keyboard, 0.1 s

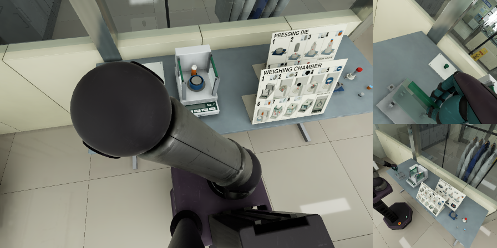R -202 660 365, -1 100 4, -34 -4 94, 4, tips 15 36 124, 21 56 126, 4 54 125, -13 50 122, -28 51 109. Base. Camera 846, 0 90 43, 100 0 0

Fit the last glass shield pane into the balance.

> d3 r12 w2 x4
